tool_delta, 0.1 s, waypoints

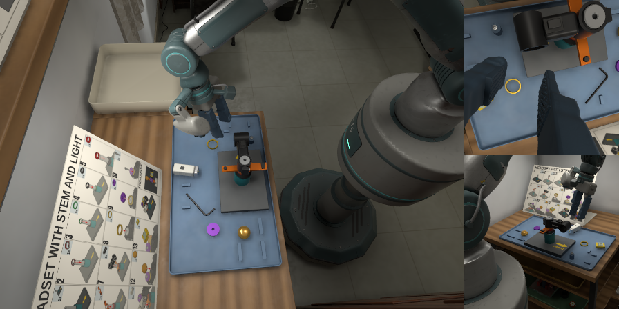R -18 643 422, 29 94 -16, -40 -4 -92, 41. Camera 801, 3 88 48, 100 -3 0

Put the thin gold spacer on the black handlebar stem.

R464491518473512557500
